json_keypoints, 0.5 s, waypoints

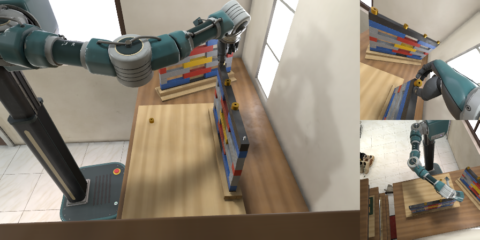R 692 -58 299, 0 0 -100, 31 95 0, 23, tips 15 28 124, 24 65 125, 6 66 125, -10 40 66, -21 39 59. Base. Camera 417 -797 743, 11 71 -70, 99 -17 -2
{"arm": {"points": [692.3, -58.2, 419.5, 685.8, -78.5, 299.5, 699.0, -37.8, 299.5], "thumb": [15.0, 27.6, 124.1], "index": [23.7, 65.1, 124.9], "middle": [6.2, 65.7, 124.7], "ring": [-9.6, 40.4, 65.8], "little": [-21.5, 39.2, 59.3]}, "base": [0.0, 0.0, 0.000]}

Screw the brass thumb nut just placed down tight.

{"arm": {"points": [692.1, -58.2, 418.9, 685.7, -74.6, 298.9, 698.7, -41.9, 298.9], "thumb": [15.7, 34.0, 123.3], "index": [23.7, 62.0, 124.9], "middle": [6.2, 62.2, 124.7], "ring": [-9.6, 40.5, 65.6], "little": [-20.9, 38.8, 59.5]}, "base": [-0.2, -0.2, 0.000]}
